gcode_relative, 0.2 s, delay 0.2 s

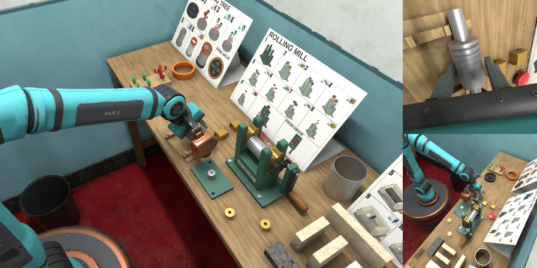R 673 12 34, 48 -1 -88, 87 -2 48, 50. Camera 226 -553 800, 43 53 -73, 77 -64 0

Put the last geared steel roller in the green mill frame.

G91 G1 X-0.9 Y-0.1 Z-1.0 A0.0 B0.0 C0.0 S31.4
